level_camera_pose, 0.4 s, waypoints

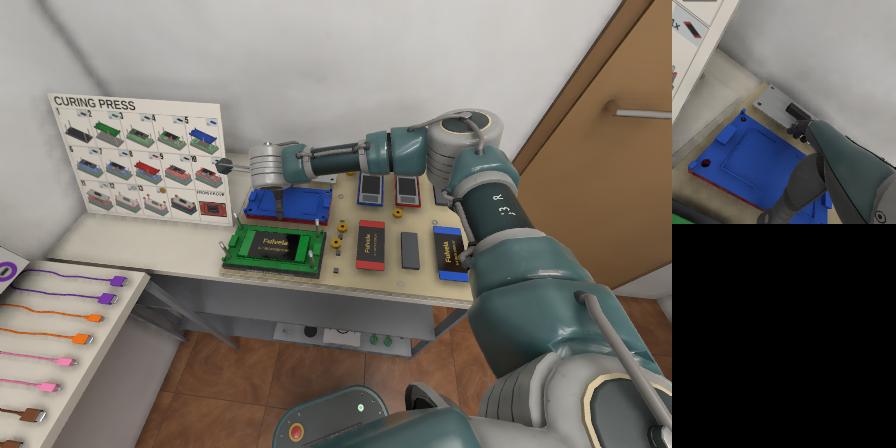R -132 518 475, -4 100 1, 12 -1 99, 96, tips 15 -20 118, 21 114 120, 4 115 121, -13 115 117, -28 112 97. Base. Head -17 53. Camera 575, 0 80 59, 100 0 0
R467630369496600501512499599096t500500500i500500500m500500500r500500500l500500500 B500500500 E500500

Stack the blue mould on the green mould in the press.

R467634369496600501512499599096t500505504i500495503m500494504r500493503l500491507
